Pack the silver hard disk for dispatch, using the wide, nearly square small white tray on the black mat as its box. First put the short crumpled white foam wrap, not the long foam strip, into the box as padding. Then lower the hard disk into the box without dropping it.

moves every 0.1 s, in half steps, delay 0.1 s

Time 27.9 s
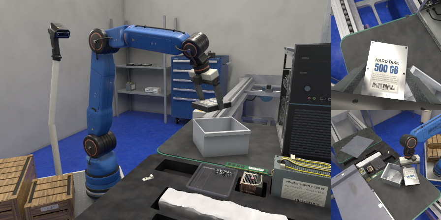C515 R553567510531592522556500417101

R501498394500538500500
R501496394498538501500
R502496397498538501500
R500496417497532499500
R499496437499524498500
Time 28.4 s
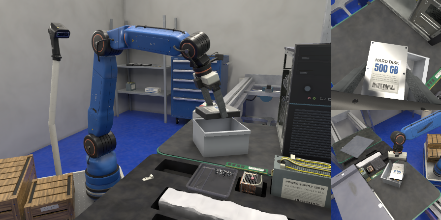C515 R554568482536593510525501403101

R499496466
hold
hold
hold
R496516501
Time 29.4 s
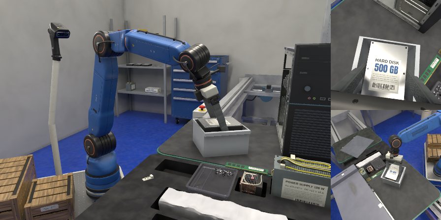C515 R554579474537593506515500401101

R498554501
R498544501
R496530501
R496516501
R498508501
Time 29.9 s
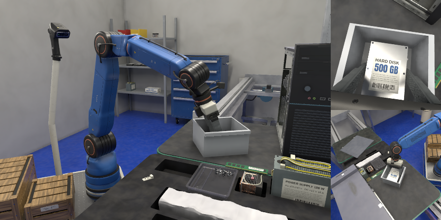C515 R554594474537593506514500401101

R498506501
hold
R496496501
hold
hold
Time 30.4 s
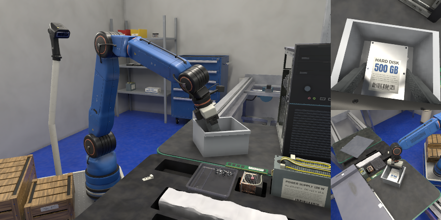C515 R554596474537593506514500401101

R498496501500500500510
R498496501500500500508
hold
hold
R498494501
R492476501
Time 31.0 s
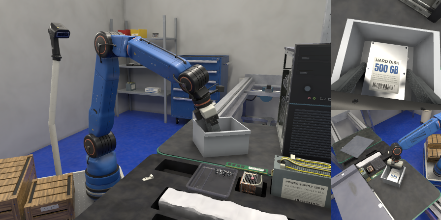C515 R554596474538593505514500401109

R485454499
R478430497
R475418496
R471404497
R469394496
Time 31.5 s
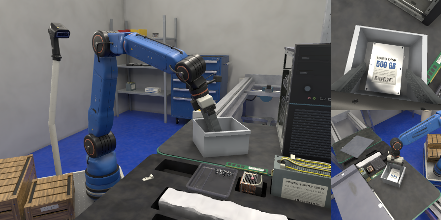C515 R550585473537593506514500401109

R467390497
R467394497
R471410497
R480434497
R489464498
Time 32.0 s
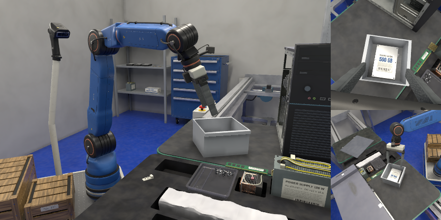C515 R542559472538593505514500401109

hold
hold
R499496503
hold
hold
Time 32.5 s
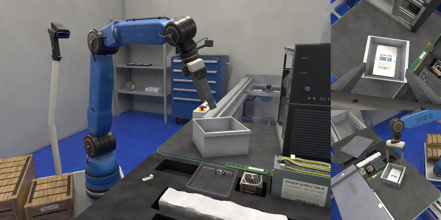C515 R541555472537593505514500401109

hold
hold
hold
hold
hold
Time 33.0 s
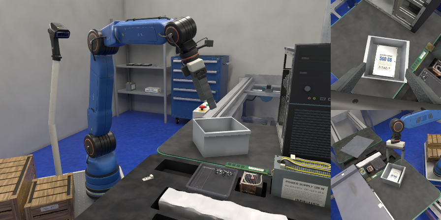C515 R541555472537593505514500401109

hold
hold
hold
hold
hold
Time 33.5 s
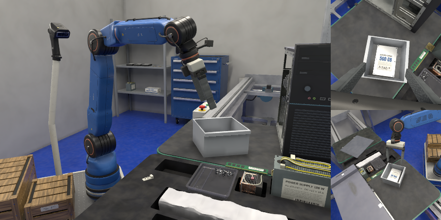C515 R541555472537593505514500401109

done
